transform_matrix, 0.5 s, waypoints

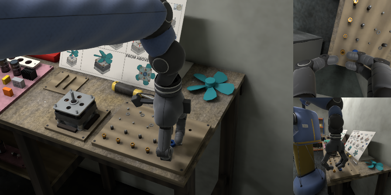R 855 -192 34, -1 -1 -100, 34 94 -1, 18, tips 0 -21 159, 15 20 160, -15 20 160. Camera 787 -917 766, 2 79 -62, 99 -9 -7
matrix: -0.939 0.342 -0.010 0.855 0.343 0.939 -0.010 -0.192 0.006 -0.013 -1.000 0.034; gripper: 0.018; thumb: 0.000 -0.021 0.159; index: 0.015 0.020 0.160; middle: -0.015 0.020 0.160

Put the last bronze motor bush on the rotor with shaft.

matrix: -0.940 0.342 -0.009 0.854 0.342 0.939 -0.010 -0.192 0.005 -0.013 -1.000 0.013; gripper: 0.019; middle: -0.015 0.021 0.160
